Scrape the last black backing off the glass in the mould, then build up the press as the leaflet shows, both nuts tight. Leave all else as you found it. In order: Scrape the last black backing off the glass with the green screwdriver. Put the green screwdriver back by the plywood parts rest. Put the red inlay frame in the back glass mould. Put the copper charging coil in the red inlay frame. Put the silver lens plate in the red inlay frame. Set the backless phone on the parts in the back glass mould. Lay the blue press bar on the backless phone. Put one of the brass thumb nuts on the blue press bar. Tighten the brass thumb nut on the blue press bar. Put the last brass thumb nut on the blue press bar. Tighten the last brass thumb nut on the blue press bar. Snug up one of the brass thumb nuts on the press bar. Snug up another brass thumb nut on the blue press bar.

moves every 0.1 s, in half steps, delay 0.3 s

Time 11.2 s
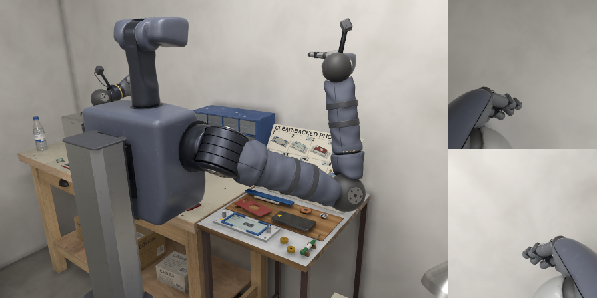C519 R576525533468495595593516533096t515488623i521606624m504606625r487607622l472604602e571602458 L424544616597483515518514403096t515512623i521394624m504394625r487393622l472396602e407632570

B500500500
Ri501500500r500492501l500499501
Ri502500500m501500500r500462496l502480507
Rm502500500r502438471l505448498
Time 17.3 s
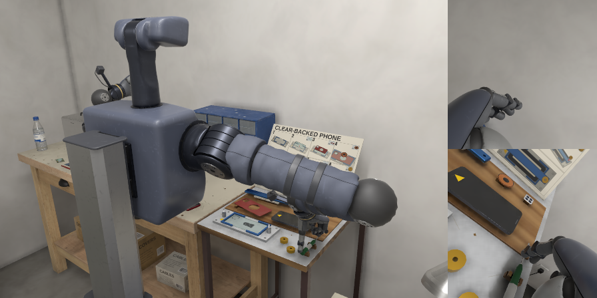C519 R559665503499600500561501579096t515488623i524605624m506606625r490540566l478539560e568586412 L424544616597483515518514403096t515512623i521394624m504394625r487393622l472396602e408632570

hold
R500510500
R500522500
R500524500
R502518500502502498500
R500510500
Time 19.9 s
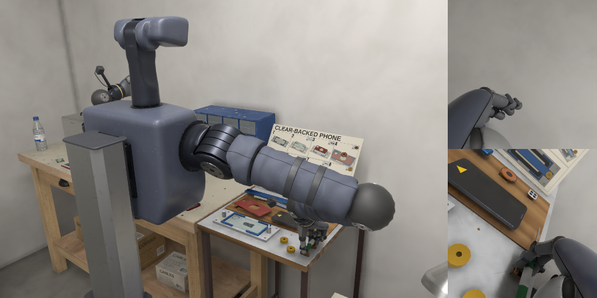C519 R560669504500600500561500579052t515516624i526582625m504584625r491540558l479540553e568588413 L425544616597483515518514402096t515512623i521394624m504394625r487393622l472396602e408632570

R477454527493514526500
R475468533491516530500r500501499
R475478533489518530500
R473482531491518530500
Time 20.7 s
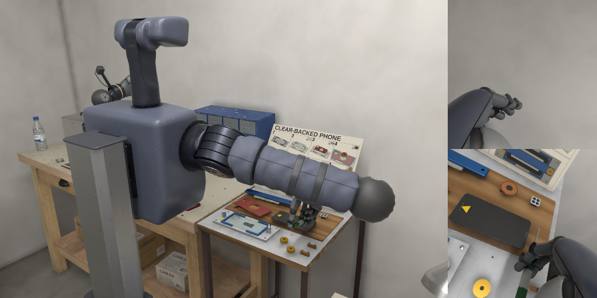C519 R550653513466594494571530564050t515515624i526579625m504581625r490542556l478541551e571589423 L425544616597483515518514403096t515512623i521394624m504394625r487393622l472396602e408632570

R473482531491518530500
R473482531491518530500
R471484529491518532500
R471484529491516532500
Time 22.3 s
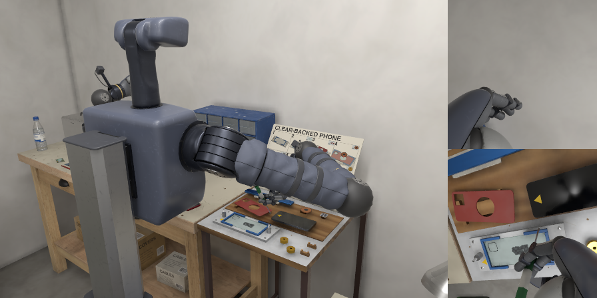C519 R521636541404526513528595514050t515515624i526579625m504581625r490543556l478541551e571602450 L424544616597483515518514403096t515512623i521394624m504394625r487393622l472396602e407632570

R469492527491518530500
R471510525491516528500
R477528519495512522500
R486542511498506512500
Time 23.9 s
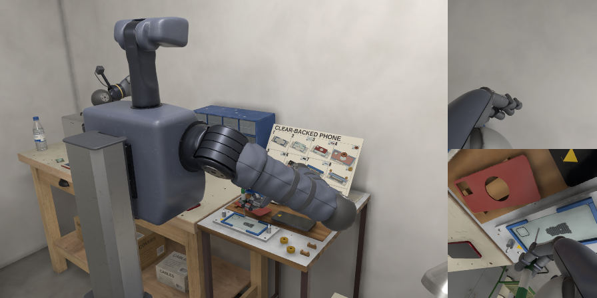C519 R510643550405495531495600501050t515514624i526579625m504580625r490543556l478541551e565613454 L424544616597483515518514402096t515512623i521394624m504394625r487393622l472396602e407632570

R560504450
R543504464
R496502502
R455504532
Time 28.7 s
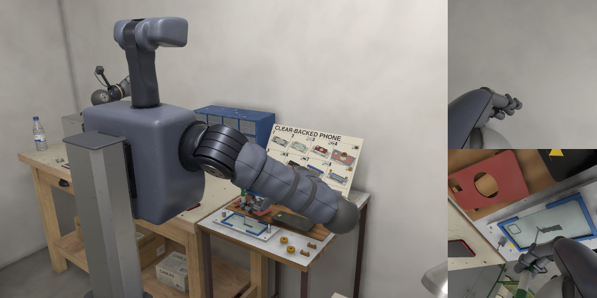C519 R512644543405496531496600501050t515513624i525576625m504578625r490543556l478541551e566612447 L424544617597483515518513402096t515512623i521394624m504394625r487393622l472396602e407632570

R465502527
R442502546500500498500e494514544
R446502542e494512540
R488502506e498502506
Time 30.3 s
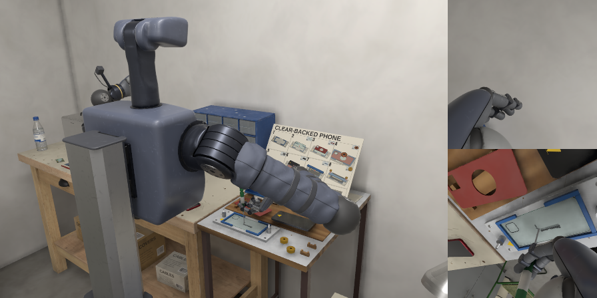C519 R512644542405496531496600501050t515513624i525576625m504578625r490543556l478541551e566612446 L424544616597483515518513402096t515512623i521394624m504394625r487393622l472396602e407632570

R465504527
R442502546
R446502540e494514542
R488502506e500498506
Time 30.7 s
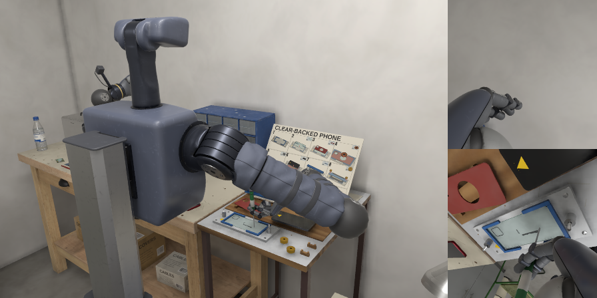C519 R514644539405496531496600501050t516513624i525576625m504578625r490543556l478541551e566611444 L425544616597483515518514403096t515512623i521394624m504394625r487393622l472396602e407632570

R535502469
R558502450
R552502454
R510502490
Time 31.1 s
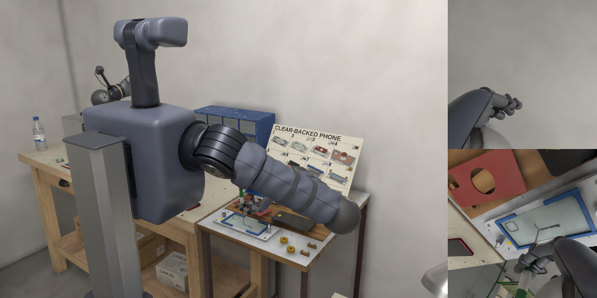C519 R511644542405496531496600501050t515513624i525576625m504578625r490543556l478541551e566611446 L424544617597483515518513402096t515512623i521394624m504394625r487393622l472396602e407632570

R465504527
R442504546
R446502542
R488502506
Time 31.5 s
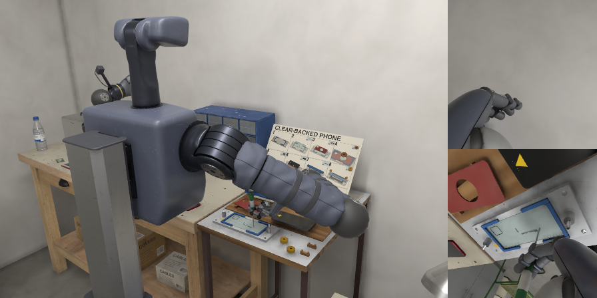C519 R514644539405496531496600501049t516513624i525576625m504578625r490543556l478541551e566611443 L425544616597483515518514403096t515512623i521394624m504394625r487393622l472396602e408632570

R535502469
R558502450
R554502454
R512504490
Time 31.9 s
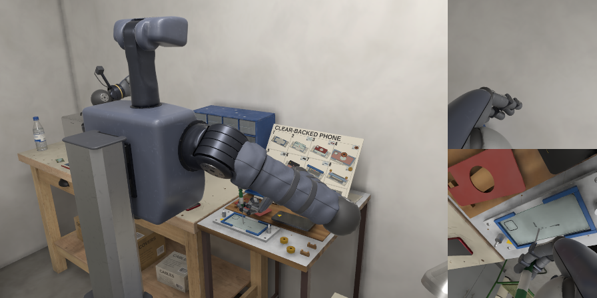C519 R511644541405496531496600501049t515513624i525576625m504578625r490543556l478541551e566612445 L424544617597483515518513402096t515512623i521394624m504394625r487393622l472396602e407632570

R465504527
R442502546e494518546
R442502546e494516548
R463502527
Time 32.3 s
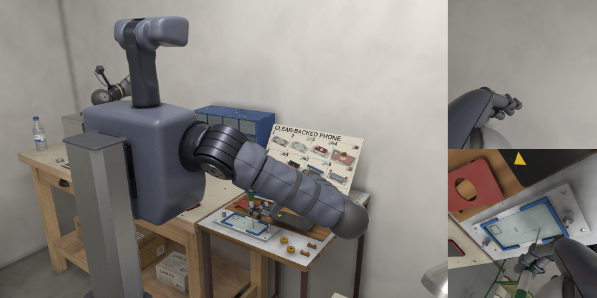C519 R514644538405496531496600502049t516513624i525576625m504578625r490543556l478541551e566611443 L425544616597483515518514403096t515512623i521394624m504394625r487393622l472396602e408632570

hold
hold
hold
R510504510
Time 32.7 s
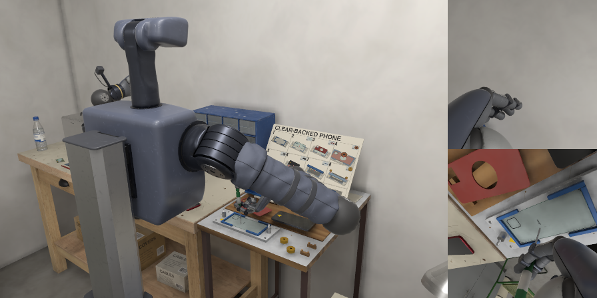C519 R505644544405496531496600501049t516513624i525576625m504578625r490543556l478541551e565613449 L424544616597483515518513403096t515512623i521394624m504394625r487393622l472396602e407632570

R521504519
R525502521
R523502515
R520502503
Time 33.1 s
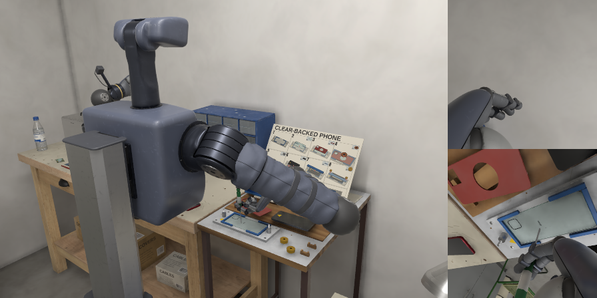C519 R507644546405496531496600501049t516513624i525576625m504578625r490543556l478541551e565613451 L424544616597483515518514403096t515512623i521394624m504394625r487393622l472396602e407632570

R520502491
R519504485
R515504485
R504502494
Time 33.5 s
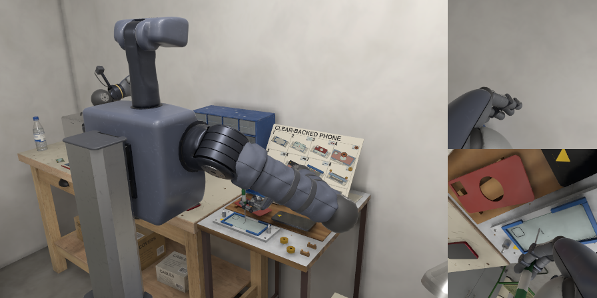C519 R511644547405496531496600501049t515513624i525576625m504578625r490543556l478541551e565613451 L424544616597483515518514403096t515512623i521394624m504394625r487393622l472396602e407632570

R490502504
R482504513
R482504513
R496502500
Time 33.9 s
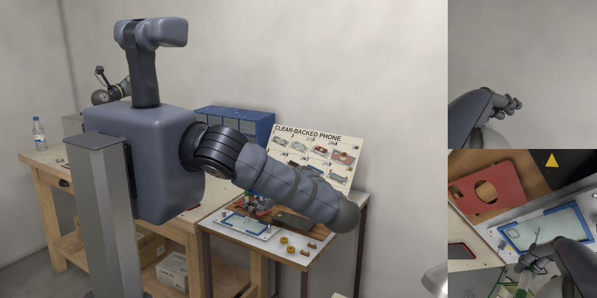C519 R512644546405496531496600501049t515513624i525576625m504578625r490543556l478541551e566613450 L424544616597483515518514403096t515512623i521394624m504394625r487393622l472396602e407632570

R510502490
R517504483
R517504483
R504502494
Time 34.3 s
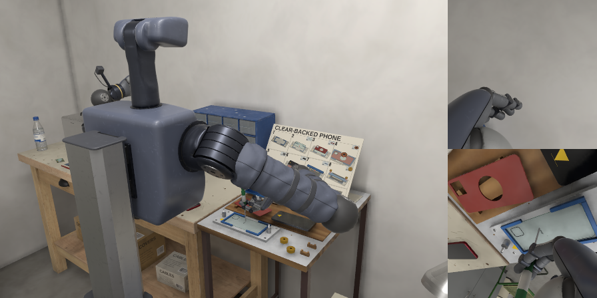C519 R511644547405496531496600501049t515513624i525576625m504578625r490543556l478541551e565613451 L424544616597483515518514402096t515512623i521394624m504394625r487393622l472396602e407632570

R490502506
R482504513
R482504513
R496502500
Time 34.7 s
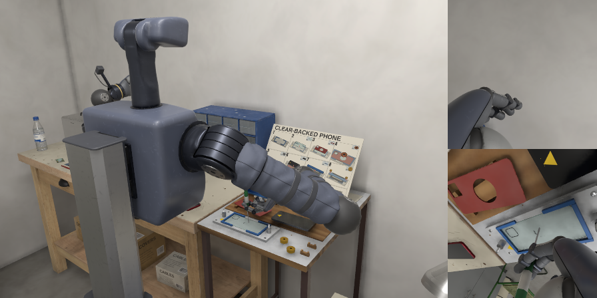C519 R512644546405496531496600501049t515513624i525576625m504578625r490543556l478541551e565613450 L424544616597483515518514403096t515512623i521394624m504394625r487393622l472396602e407632570

R510502490
R517504483
R517504483
R504502494
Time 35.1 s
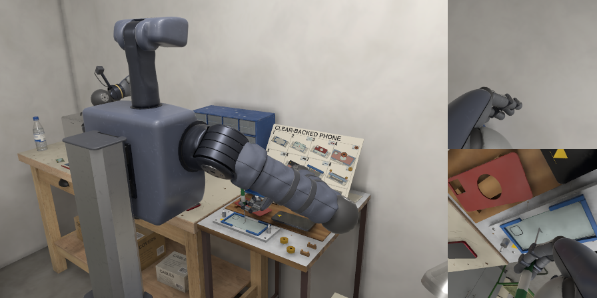C519 R510644546405496531496600501049t515513624i525576625m504578625r490543556l478541551e565613450 L424544616597483515518514403096t515512623i521394624m504394625r487393622l472396602e407632570

R490502506
R482504513
R482504513
R496502500
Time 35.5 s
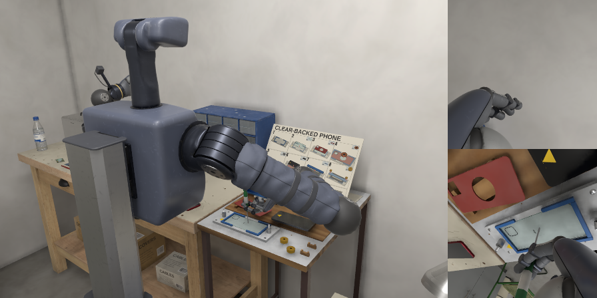C519 R511644545405496531496600502049t515513624i525576625m504578625r490543556l478541551e565613449 L424544616597483515518514403096t515512623i521394624m504394625r487393622l472396602e407632570

R510502490
R517504483
R515502483
R504502494
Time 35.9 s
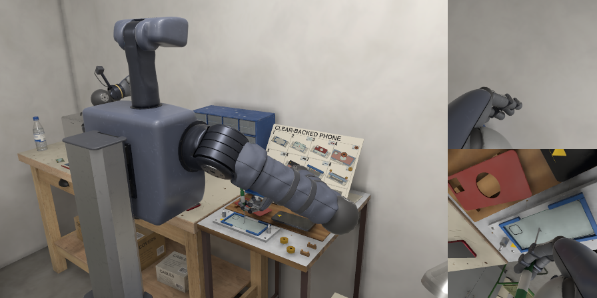C519 R510644546405496531496600501049t515513624i525576625m504578625r490543556l478541551e565613450 L424544616597483515518514403096t515512623i521394624m504394625r487393622l472396602e407632570

R492504506
R490504506
hold
R500502500
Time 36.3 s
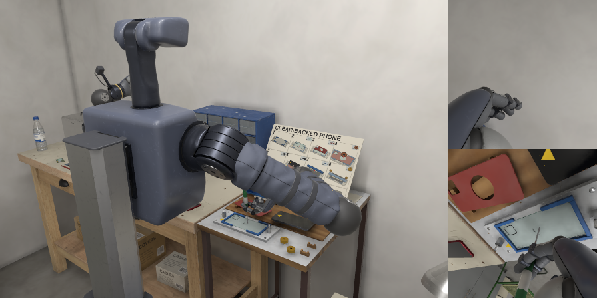C519 R511644544405496531496600502049t515513624i525576625m504578625r490543556l478541551e565613449 L424544616597483515518514403096t515512623i521394624m504394625r487393622l472396602e407632570

hold
R500504500
R492504504
R486502509
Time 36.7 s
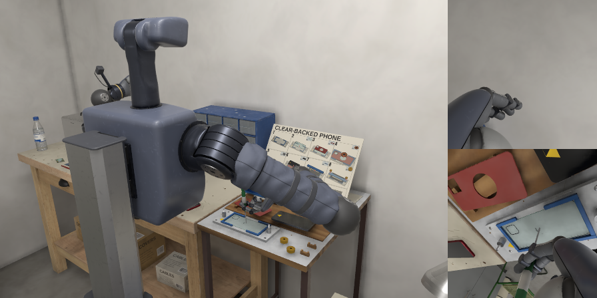C519 R510644545405496531496600501049t515513624i525576625m504578625r490543556l478541551e565613449 L424544616597483515518514403096t515512623i521394624m504394625r487393622l472396602e407632570

R496502500
R510502490e506492490
R517504483e507488484
R515504485
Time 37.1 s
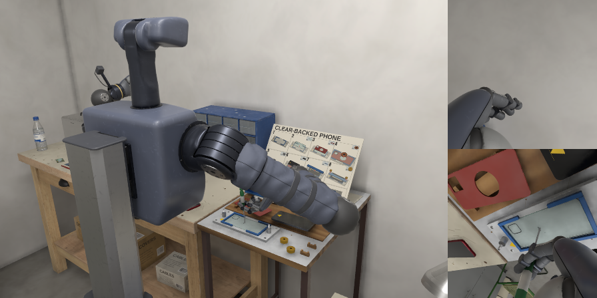C519 R509644546405496531496600501049t516513624i525576625m504578625r490543556l478541551e565613450 L424544616597483515518514403096t515512623i521394624m504394625r487393622l472396602e407632570

R504502496
R490502506
R482504513
R484504513
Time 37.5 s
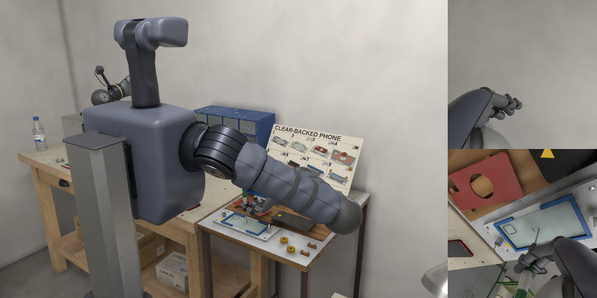C519 R511644543405496531496600502049t515513624i525576625m504578625r490543556l478541551e566612448 L424544616597483515518514403096t515512623i521394624m504394625r487393622l472396602e407632570

R496502500
R510502490
R517504483
R517504485
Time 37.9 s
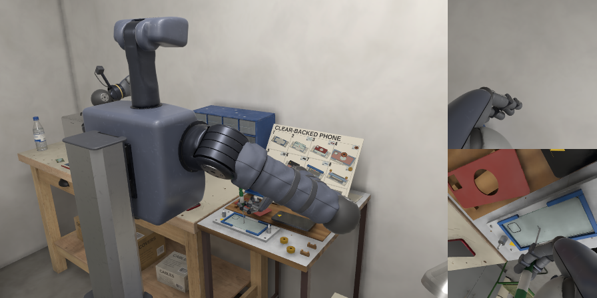C519 R508644545405496531496600501049t515513624i525576625m504578625r490543556l478541551e565613450 L424544616597483515518514403096t515512623i521394624m504394625r487393622l472396602e407632570

R506502496
R490502506
R482504513
R482504511
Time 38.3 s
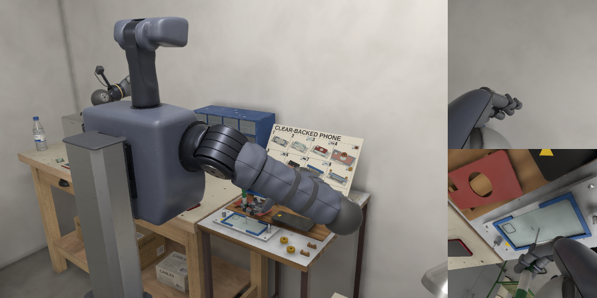C519 R511644543405496531496600502049t515513624i525576625m504578625r490543556l478541551e566612447 L424544616597483515518514403096t515512623i521394624m504394625r487393622l472396602e407632570

R496502500
R510502490
R517502483
R515502485
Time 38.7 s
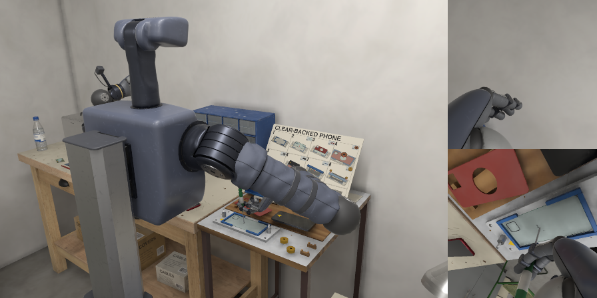C519 R508644544405496531496600501049t515513624i525576625m504578625r490543556l478541551e565613449 L424544616597483515518514403096t515512623i521394624m504394625r487393622l472396602e407632570

R504504496
R488504506
R482502511
R482502511
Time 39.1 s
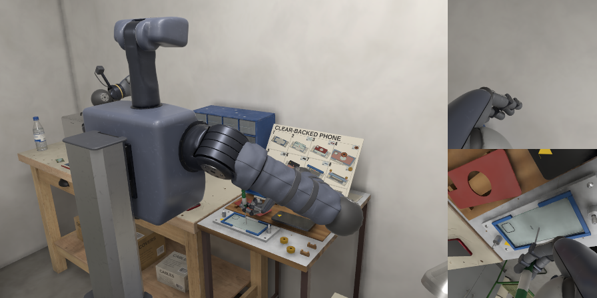C519 R510644542405496531496600502049t515513624i525576625m504578625r490543556l478541551e566612447 L424544616597483515518514403096t515512623i521394624m504394625r487393622l472396602e407632570

R496504500
R510504490
R517502483
R515502483
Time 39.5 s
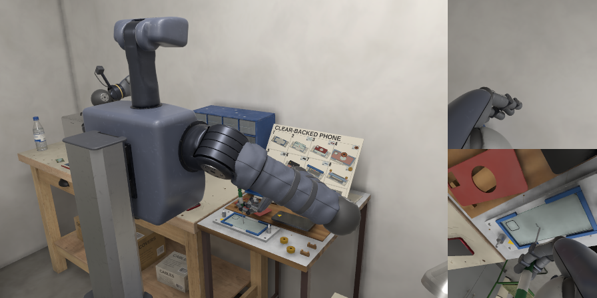C519 R508644544405496531496600502049t515513624i525576625m504578625r490543556l478541551e565613448 L424544616597483515518514403096t515512623i521394624m504394625r487393622l472396602e407632570

R504504494
R490504506
R482504513
R480502513
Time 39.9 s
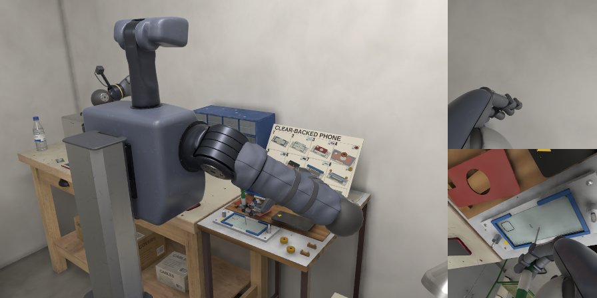C519 R510644542405496531496600502049t515513624i525576625m504578625r490543556l478541551e566612446 L424544616597483515518514403096t515512623i521394624m504394625r487393622l472396602e407632570

R488502506
hold
hold
hold
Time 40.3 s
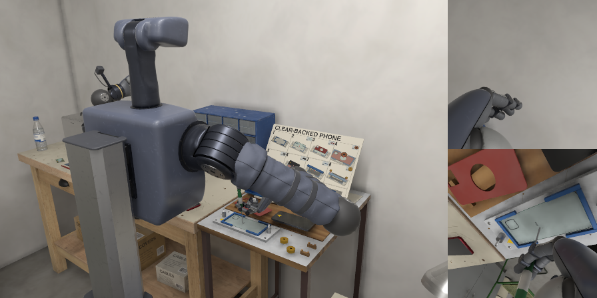C519 R507644544405496531496600501049t515513624i525576625m504578625r490543556l478541551e565613449 L424544616597483515518514403096t515512623i521394624m504394625r487393622l472396602e407632570

R508504510
R515504519
R517504519
R517502515
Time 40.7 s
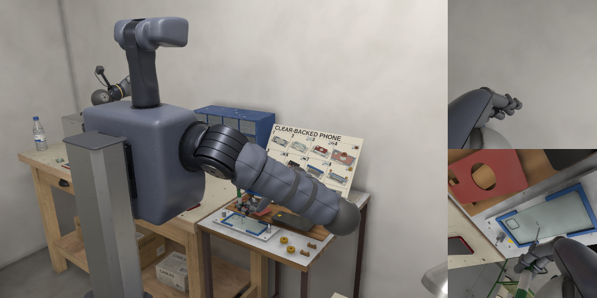C519 R507644545405496531496600502049t516513624i525576625m504578625r490543556l478541551e565613449 L424544616597483515518514403096t515512623i521394624m504394625r487393622l472396602e407632570

R518502503
R518504491
R517504485
R517502485
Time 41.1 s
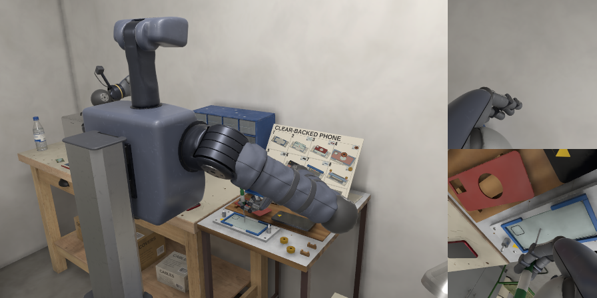C519 R510644547405496531496600501049t516513624i525576625m504578625r490543556l478541551e565613452 L424544616597483515518514403096t515512623i521394624m504394625r487393622l472396602e407632570

R506504496
R490504506
R482502513
R482502511
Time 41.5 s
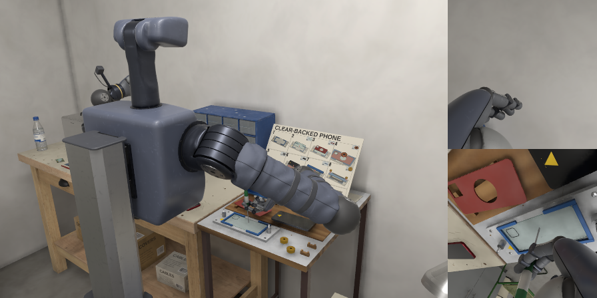C519 R513644545405496531496600502049t515513624i525576625m504578625r490543556l478541551e565613449 L424544616597483515518514403096t515512623i521394624m504394625r487393622l472396602e407632570

R496504500
R510504490
R517502483
R517502485
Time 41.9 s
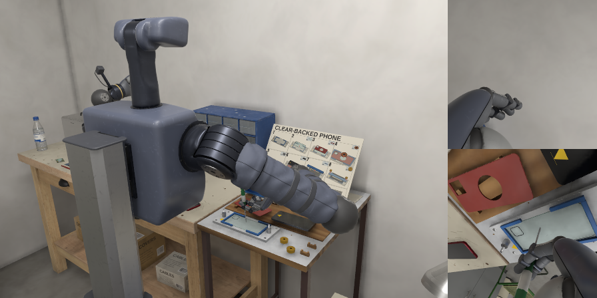C519 R510644547405496531496600501049t516513624i525576625m504577625r490543556l478541551e565613451 L424544616597483515518513402096t515512623i521394624m504394625r487393622l472396602e407632570

R504504496
R488504506
R482504511
R484502511
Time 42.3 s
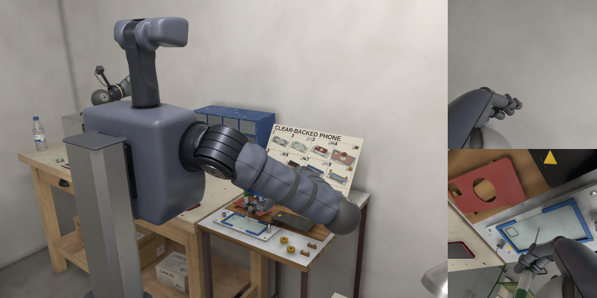C519 R512644545405496531496600502049t515513624i525576625m504578625r490543556l478541551e565613449 L425544616597483515518514403096t515512623i521394624m504394625r487393622l472396602e407632570

R496502500
R510504490e506492492
R517504485
R517502485
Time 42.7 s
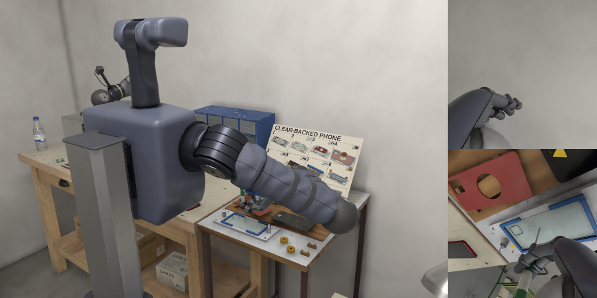C519 R510644547405496531496600501049t515513624i525576625m504578625r490543556l478541551e565613451 L424544616597483515518514403096t515512623i521394624m504394625r487393622l472396602e407632570

R504504494
R490504506
R482504511
R482502511
